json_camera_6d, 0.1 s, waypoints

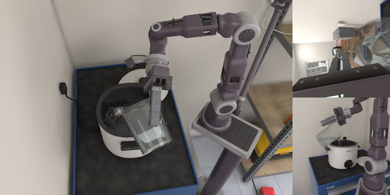R 20 67 688, -6 96 -27, -22 25 94, 10. Camera 932, 0 -62 -79
{"arm": {"position": [0.020, 0.067, 0.688], "rotation": [-0.974, -0.119, -0.193, -0.217, 0.250, 0.944], "gripper": 0.010}}

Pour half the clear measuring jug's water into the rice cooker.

{"arm": {"position": [0.018, 0.064, 0.688], "rotation": [-0.977, -0.113, -0.179, -0.204, 0.267, 0.942], "gripper": 0.000}}
